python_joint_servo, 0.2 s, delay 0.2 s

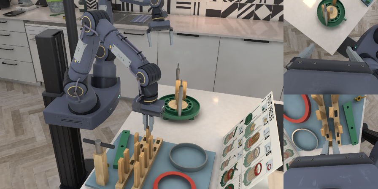R joints -20 28 -55 87 6 66 68, 452 -405 147, 0 0 -100, -98 18 0, 10. L joints -12 -3 -5 103 -1 69 -56, 392 185 275, 19 -36 -92, -88 -48 1, 110. Torso joints 577. Base. Camera 643 -1271 789, -21 85 -49, 97 24 -1
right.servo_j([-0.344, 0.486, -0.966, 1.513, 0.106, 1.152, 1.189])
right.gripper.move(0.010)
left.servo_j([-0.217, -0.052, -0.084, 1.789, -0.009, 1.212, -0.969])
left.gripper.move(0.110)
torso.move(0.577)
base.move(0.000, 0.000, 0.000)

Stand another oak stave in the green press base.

right.servo_j([-0.418, 0.527, -0.936, 1.426, 0.106, 1.234, 1.259])
right.gripper.move(0.000)
